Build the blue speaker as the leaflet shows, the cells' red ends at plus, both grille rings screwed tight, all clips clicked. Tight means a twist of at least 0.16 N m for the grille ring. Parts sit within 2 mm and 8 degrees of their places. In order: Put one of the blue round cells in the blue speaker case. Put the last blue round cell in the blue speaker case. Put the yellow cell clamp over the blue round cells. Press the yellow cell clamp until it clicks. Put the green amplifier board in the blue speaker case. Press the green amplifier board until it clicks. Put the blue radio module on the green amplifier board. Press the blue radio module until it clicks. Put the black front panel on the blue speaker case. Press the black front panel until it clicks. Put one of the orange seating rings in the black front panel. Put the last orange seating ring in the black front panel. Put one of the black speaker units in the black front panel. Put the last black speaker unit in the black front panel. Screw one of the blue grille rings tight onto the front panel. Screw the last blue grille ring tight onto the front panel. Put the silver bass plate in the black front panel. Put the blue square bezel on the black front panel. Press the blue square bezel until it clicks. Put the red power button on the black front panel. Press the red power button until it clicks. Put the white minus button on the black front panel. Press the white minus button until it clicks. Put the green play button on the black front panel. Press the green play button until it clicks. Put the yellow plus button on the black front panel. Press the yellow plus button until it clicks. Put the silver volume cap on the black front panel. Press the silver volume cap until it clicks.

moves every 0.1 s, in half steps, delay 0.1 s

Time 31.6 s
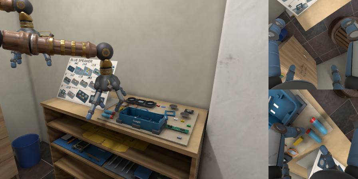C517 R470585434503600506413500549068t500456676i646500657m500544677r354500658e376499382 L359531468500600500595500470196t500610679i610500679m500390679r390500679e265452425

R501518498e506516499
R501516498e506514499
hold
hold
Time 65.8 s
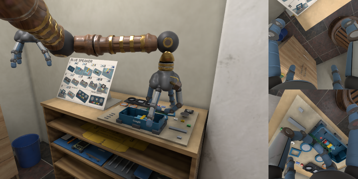C517 R526575400500600499415500553013t500484662i620500675m499517663r377500675e420505404 L359531468500600500595500470196t500610679i610500679m500390679r390500679e264452425

R435536513497492503500i496500501m503492494
R464538506
R487524503
hold
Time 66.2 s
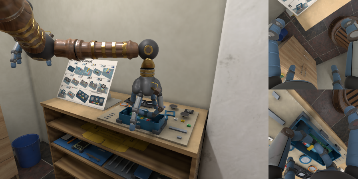C517 R513583403499600497413500549013t500484662i615500677m499517663r377500675e411508400 L359531468500600500595500470196t500610679i610500679m500390679r390500679e265452425

hold
R500498497
hold
hold
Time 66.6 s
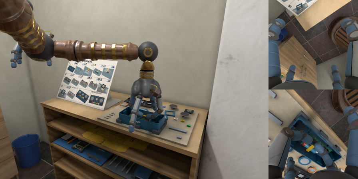C517 R513583403498600497413500549013t500484662i615500677m501517663r377500675e411508400 L359531468500600500595500470196t500610679i610500679m500390679r390500679e265452425

Ri504500498m500492494r498500499
Ri505500497
Ri506500497
Ri506500497r498500499
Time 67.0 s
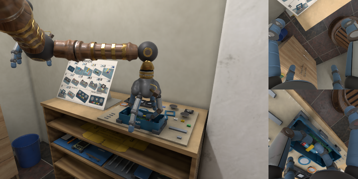C517 R513583403498600497413500549013t500484662i619500675m501517663r376500674e411508400 L359531468500600500595500470196t500610679i610500679m500390679r390500679e265452425

Ri506500497r498500499
hold
Ri504500498r498500499
Ri504500498r498500499
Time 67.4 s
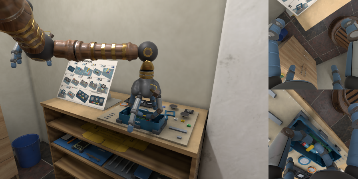C517 R513583403498600497413500549013t500484662i625500672m501517663r375500673e411508400 L359531468500600500595500470196t500610679i610500679m500390679r390500679e265452425

hold
hold
R503498497i511500492r492500494
hold
Ri510500491r493500494
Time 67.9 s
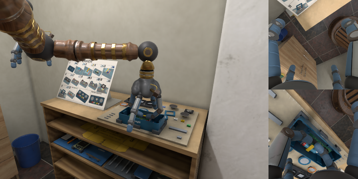C517 R513583403498600497413500549013t500484662i635500665m501517663r369500669e411508401 L359531468500600500595500470196t500610679i610500679m500390679r390500679e265452425

R501500498r493500494
Ri503500497r493500494
R500500497r494500494
hold
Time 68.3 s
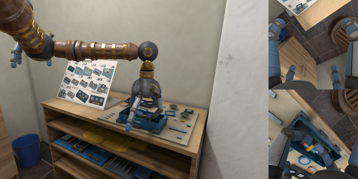C517 R513583403498600497413500549013t500484662i639500661m501517663r361500663e411508401 L359531468500600500595500470196t500610679i610500679m500390679r390500679e265452425

hold
R501510496
R499524492
R499532494500502500500
